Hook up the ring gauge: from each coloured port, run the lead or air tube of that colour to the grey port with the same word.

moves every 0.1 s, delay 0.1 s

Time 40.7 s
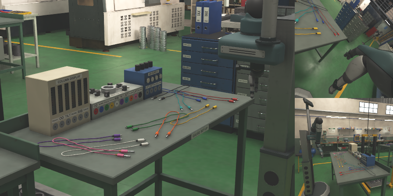C517 R628654786499600500529500596096t515488623i521606624m504606625e635524798

hold
Rm500498500
Ri498500500m500481499
Ri496500500m500456485
Ri495500500m501445462
Rm502458456
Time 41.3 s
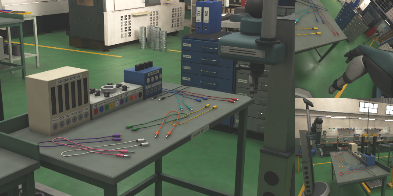C517 R628654786499600500529500596086t515488623i518605624m504573618e635524798

Ri498500500m502482468
hold
Rm500499493
Rt500501500i499499500
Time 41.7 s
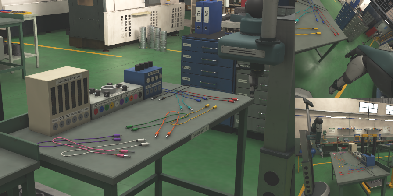C517 R628654786499600500529500596072t515488623i516605624m506544578e635524798

R494501506500497500500t500511501i499489501m500500497
R484503515500492500500t500514501
R473505524500488500500t500514499i500486496
R464506529500485500500t500511493i500487489
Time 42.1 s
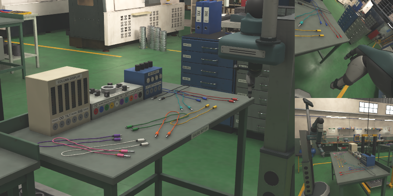C517 R623655790499600500521500598055t515499624i515594625m506544575e631523799

R458506528500483500500t500513485i501486483
R455505526500483500500t500511485i501489487
R453503523500484500500t501511489i502490493
R451502520500485501500t501505496i500501500
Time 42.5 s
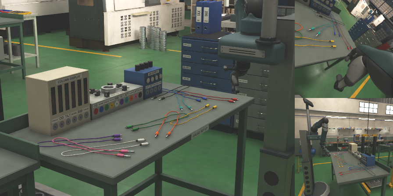C517 R606657802500600499497501600030t516515610i516577608m506544574e612521800

R450502516500486501500t501511496i501492497m500500498
R449501513501486500500t500505499i500495500m500499500
R448499510501485500500t500503499
R447499507500486500500m500500501
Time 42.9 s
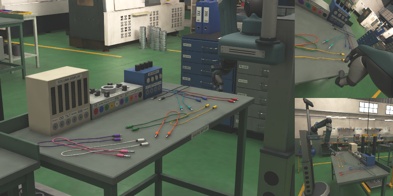C517 R585658809500600500475500597018t516524606i517570607m506543574e594519798

R447498504500487501500
R447498501500487501500i500497499
R448497497500487500500t500501500i500500499
R448496494500487500500
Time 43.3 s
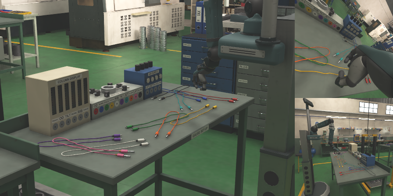C517 R563657811500600500456500590017t517523606i517568608m506544574e578517792

R448496491500487500500i500502500
R449495489500488501500
R449495486500488501500
R450494484500488501500
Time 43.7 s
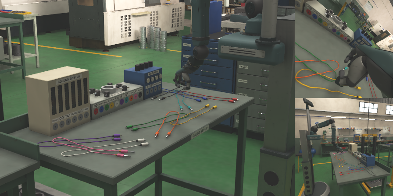C517 R541655807500600500440500580017t517525606i517570607m506544574e566515783

R451494481500488500500
R452494478500489500500
R458494479500490501500
R466494482500492501500
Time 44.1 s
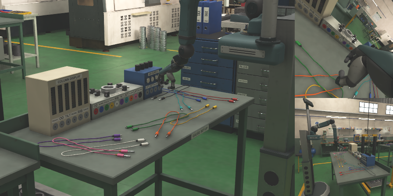C517 R521653799500600500427500568017t517525606i517570607m506544574e556513774

R478496487500495500500
R490499493
hold
R500500499500500500500
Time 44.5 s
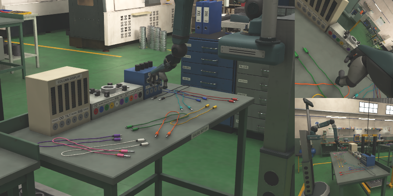C517 R513652795500600500423500563017t517525606i517570607m506544574e551513769

hold
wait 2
Re501500499
hold
R500499500e502500498
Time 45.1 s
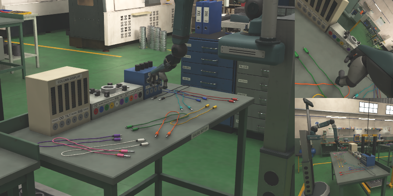C517 R513652795500600500423500563017t517525606i517570607m506544574e551513768

Re503500497
hold
Re503500497
Re504501496
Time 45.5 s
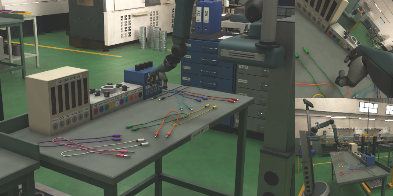C517 R513651795500600500423500563017t517525606i517570607m506544574e552513768

Re506502495
Re506501495
Re506502494
Re507502494
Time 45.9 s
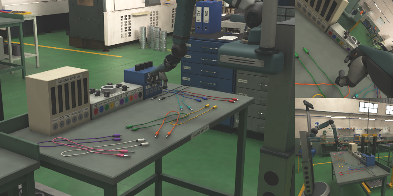C517 R513652795500600500423500563017t517525606i517570607m506544574e555513766

Re507503493
Re508503493
R500499500e509503493
Re509503492
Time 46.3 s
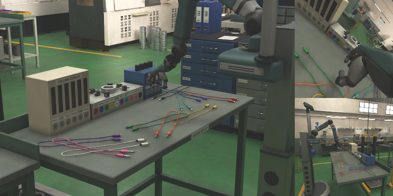C517 R513652795500600500423500563017t517525606i517570607m506544574e558515763

Re509504492
Re509504492
Re509504492
Re509505492
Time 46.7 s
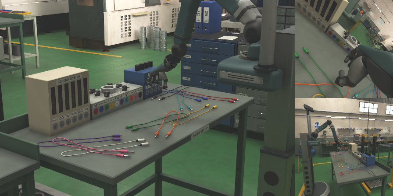C517 R513651795500600500423500563017t517525606i517570607m506544574e562516760

Re510506491
Re511506491
Re511507490
Re511507490
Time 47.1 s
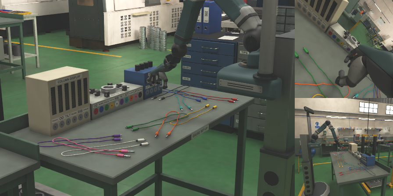C517 R513651795500600500423500563017t517525606i517570607m506544574e566519756

Re511508490
Re511508490
Re511508490
Re511509490
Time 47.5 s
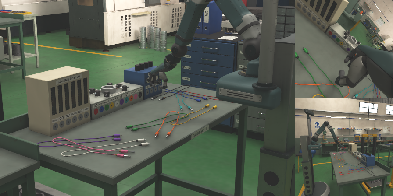C517 R513651795500600500423500563017t517525606i517570607m506544574e571522752

Re512510490
Re516514487
Re507506494
Re509509492
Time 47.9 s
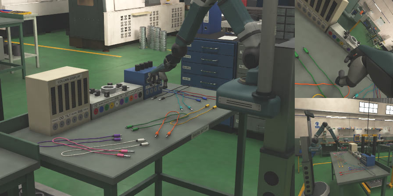C517 R513651795500600500423500563017t517525606i517570607m506544574e576525748

Re512512490
R500500500e512512490
Re512513490
Re512513490
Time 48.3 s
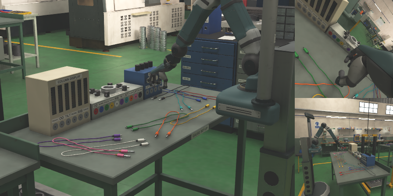C517 R513651795500600500423500563017t517525606i517570607m506544574e580530745

Re512513490
Re511513491
Re509512492
Re508510494
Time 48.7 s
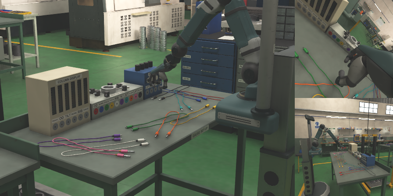C517 R513652795500600500423500563017t517525606i517570607m506544574e585536741

Re506509495
Re505508496
Re505507496
hold
